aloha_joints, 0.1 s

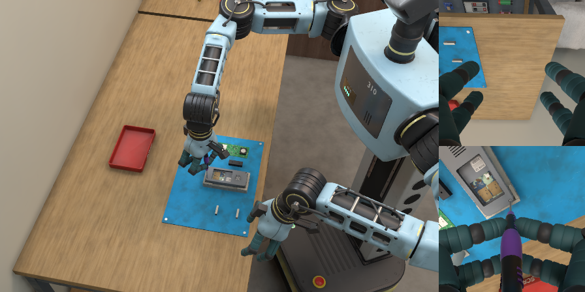R joints 95 22 -101 83 -85 81 -150, 514 -63 76, 1 0 -100, 86 51 1, 3, tips 19 -10 108, 19 9 108, -19 5 106, -19 -5 106. L joints 125 67 -118 120 96 -69 -68, 474 231 174, 31 -17 -94, 48 88 0, 65, tips 19 41 131, 19 -41 131, -19 -41 131, -19 41 131. Torso joints 655. Base. Camera 707 680 1135, -19 -59 -79, -95 31 0
[2.184, 1.172, -2.055, 2.090, 1.677, -1.200, -1.186, 0.59, 0.019, 0.041, 0.131, 0.019, -0.041, 0.131, -0.019, -0.041, 0.131, -0.019, 0.041, 0.131, 1.657, 0.380, -1.757, 1.446, -1.482, 1.416, -2.625, 0.02, 0.019, -0.010, 0.108, 0.019, 0.009, 0.108, -0.019, 0.005, 0.106, -0.019, -0.005, 0.106, 0.655, 0.000, 0.000, 0.000]

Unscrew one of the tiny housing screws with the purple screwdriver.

[2.184, 1.171, -2.055, 2.088, 1.678, -1.199, -1.187, 0.59, 0.019, 0.041, 0.131, 0.019, -0.041, 0.131, -0.019, -0.041, 0.131, -0.019, 0.041, 0.131, 1.647, 0.368, -1.753, 1.426, -1.490, 1.416, -2.810, 0.00, 0.019, 0.000, 0.101, 0.020, -0.008, 0.093, -0.019, -0.008, 0.094, -0.019, 0.009, 0.094, 0.655, 0.000, 0.000, 0.000]
